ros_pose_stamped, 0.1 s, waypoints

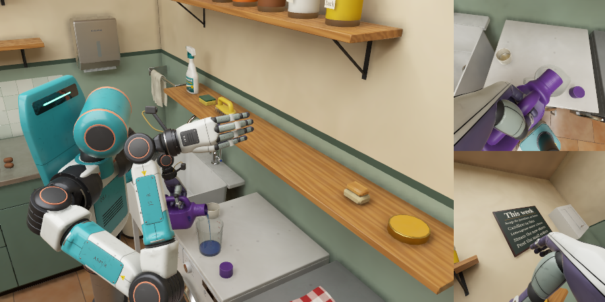R 435 -12 841, 52 85 -8, 79 -44 43, 93, tips 15 -10 122, 21 103 119, 4 105 123, -13 105 119, -28 101 98. L 94 441 231, 23 -67 -71, -19 -74 64, 0, tips 16 -52 115, 24 -49 118, 6 -37 107, -12 -33 98, -21 -42 100. Camera 665 -872 1202, -24 86 -44, 96 27 0
right_pose: {position: {x: 0.4354, y: -0.0120, z: 0.8415}, orientation: {x: -0.546, y: -0.493, z: -0.649, w: 0.194}}
right_gripper: {position: 0.0931}
right_thumb: {thumb_x: 0.0148, thumb_y: -0.0097, thumb_z: 0.1220}
right_index: {index_x: 0.0213, index_y: 0.1034, index_z: 0.1191}
right_middle: {middle_x: 0.0039, middle_y: 0.1051, middle_z: 0.1229}
right_ring: {ring_x: -0.0126, ring_y: 0.1054, ring_z: 0.1195}
right_little: {little_x: -0.0284, little_y: 0.1015, little_z: 0.0984}
left_pose: {position: {x: 0.0937, y: 0.4413, z: 0.2310}, orientation: {x: 0.922, y: -0.048, z: 0.145, w: 0.355}}
left_gripper: {position: 0.0000}
left_thumb: {thumb_x: 0.0157, thumb_y: -0.0516, thumb_z: 0.1145}
left_index: {index_x: 0.0242, index_y: -0.0489, index_z: 0.1183}
left_middle: {middle_x: 0.0065, middle_y: -0.0365, middle_z: 0.1066}
left_ring: {ring_x: -0.0119, ring_y: -0.0327, ring_z: 0.0981}
left_little: {little_x: -0.0209, little_y: -0.0419, little_z: 0.1003}

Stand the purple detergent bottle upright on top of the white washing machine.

right_pose: {position: {x: 0.4347, y: -0.0141, z: 0.8416}, orientation: {x: -0.546, y: -0.493, z: -0.649, w: 0.195}}
left_pose: {position: {x: 0.0864, y: 0.4410, z: 0.2348}, orientation: {x: 0.919, y: -0.065, z: 0.185, w: 0.343}}
left_thumb: {thumb_x: 0.0155, thumb_y: -0.0627, thumb_z: 0.1083}
left_index: {index_x: 0.0205, index_y: -0.0396, index_z: 0.1135}
left_middle: {middle_x: 0.0101, middle_y: -0.0265, middle_z: 0.0932}
left_ring: {ring_x: -0.0142, ring_y: -0.0247, ring_z: 0.0877}
left_little: {little_x: -0.0164, little_y: -0.0343, little_z: 0.0946}
